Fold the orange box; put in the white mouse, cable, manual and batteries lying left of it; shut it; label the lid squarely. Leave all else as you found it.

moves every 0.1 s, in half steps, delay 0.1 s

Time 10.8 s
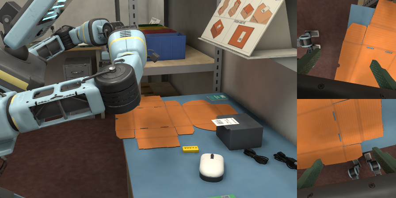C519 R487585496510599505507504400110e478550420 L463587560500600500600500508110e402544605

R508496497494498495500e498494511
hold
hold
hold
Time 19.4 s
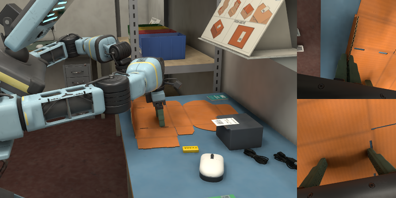C519 R509617520509600500507499400089e472563449 L477607559516599501599484506003e407552604

R494488489501498502500 L490500487498496501500
R489498483500494500500 L483500478498494501500
R487500477500494500500 L477502470498494501500
R484500472500492500500 L472502463500494500500
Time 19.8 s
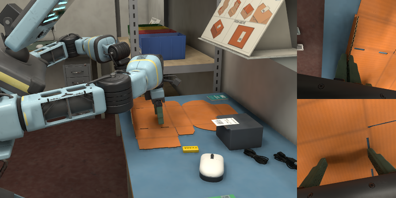C519 R507615517510600501509500400089e475562444 L475607556516599502598484510003e407552604

R481500472498492501500 L470502460498492501500
R480500470498490501500 L470502460498492501500
R480502470500490500500 L470502460500492503500
R482506473500492500500 L472502463498492501500
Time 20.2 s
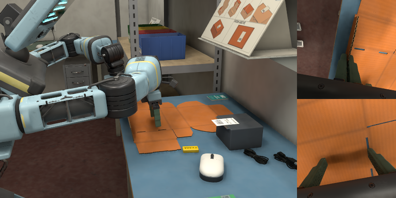C519 R503615510509600501516500401089e477562435 L468607547516599503597483516003e409551603

R486512478500494500500 L476502468498494501500
R491510484500496500500 L483502478
R494506489500496503500 L489502486498498501500
R496514495
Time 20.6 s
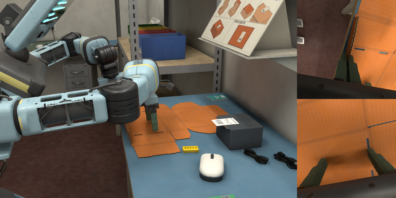C519 R500616506510600502520500402089e478563430 L464607541516599503597484520003e410550602

R500526500500500500500
R500520500
R500516500 L500502500498500501540
L500502500500500503540
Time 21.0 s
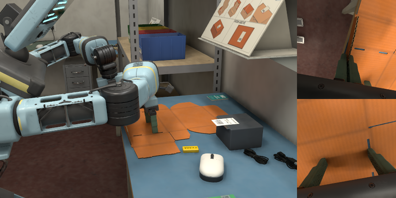C519 R500618506510600501521499402089e478564430 L464607541516599503596483521003e410550601

L500500500500500503540
L503500500500500500531
hold
hold
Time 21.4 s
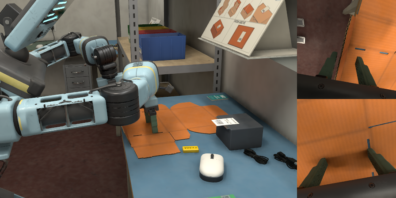C519 R500618506510600501521499402089e478564431 L463607541516599504596484521051e410550601

L498494501498500501495
L488462501498502501500e486478505
L474436505497504500472e471468512
L451450515494506499500e449482529
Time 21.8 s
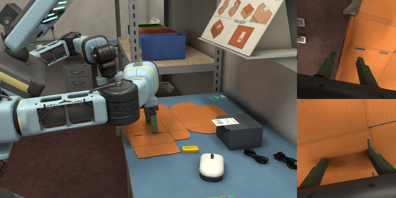C519 R500618506509600501521499402089e478563431 L462602541516599502597484520039e407546603

L435490530491508502469
L445526540491510502500
L462548542493510500500
L482536529
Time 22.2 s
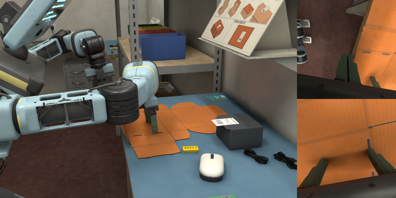C519 R500618506510600501521499402089e478563431 L449602547515599496598485515000e393552611

hold
L502502499
hold
L504508502
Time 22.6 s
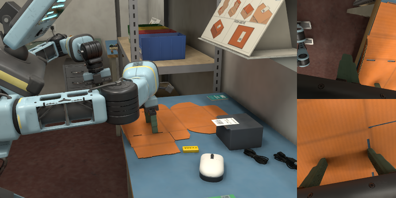C519 R500618506510600501521499402089e478563431 L448605550515599495598485513000e391553612

L519540505498502501500
R500514500 L534566512500506503500
L543544523503518500500e516514498
L545502529505528496500e508496497
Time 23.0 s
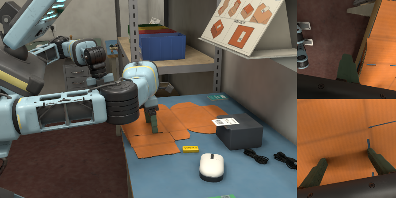C519 R500618506510600501521499402089e478564430 L453614552514599494599487510000e394557612

L548480524505534494500e511492494
L551478514506536495500e520488490
L550480500506536495500e531488484
L549480485506536495500
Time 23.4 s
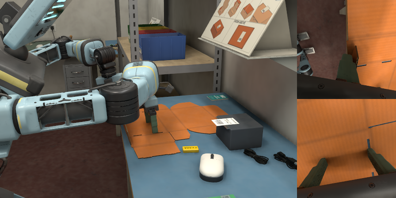C519 R500618506510600501521499402089e478563431 L463610556515599494597484484000e398555610

L547484469506536495500
L541488458506536495500
L531492449506536495500
L518498441506534495500
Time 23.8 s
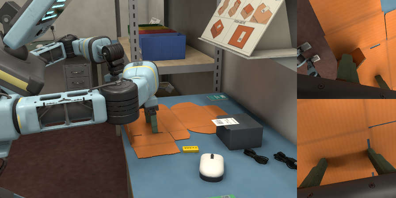C519 R500618506510600501521499402089e478563431 L472607549517598495589482457000e408553604

L499508436506532495500
L486512445505528496500
L494504502503520498500
L506492564503514500500e462498526
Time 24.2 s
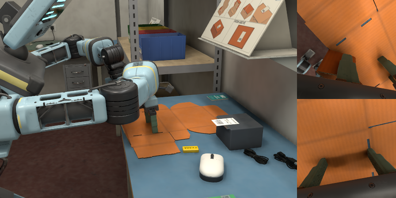C519 R500618506510600501521499402089e478563431 L471608537519598495576482437000e412553601

L503490593505516504500e453494531
L498494592509522506500
L507498582512528506500
L526500573512530506500
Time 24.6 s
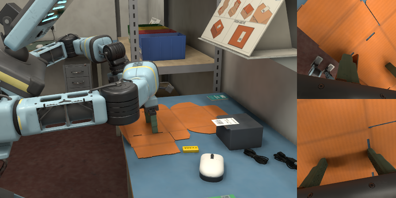C519 R500618506510600501521499402089e478564430 L472606556516599498566488426000e404553606

L550504562512530509500
L569506551509530508500
L577508539508532507500
L577508532509534506500e554498459
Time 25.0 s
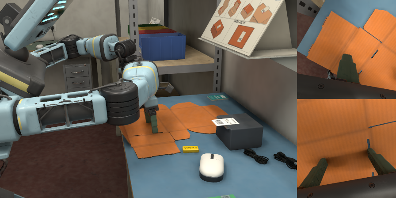C519 R500618506510600501521499402089e478564431 L483607569510600502548497412000e411554602

L575510526508534504500e556500455
L573514523508532504500e552504453
L558536516507524502500
L540554507506514501500
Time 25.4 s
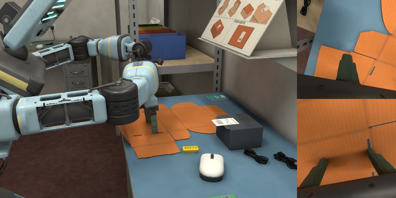C519 R500618506510600501521499402089e478564431 L498609575506600505526503403000e422556592

L522552503
L509538498502502499500
L503520500
hold
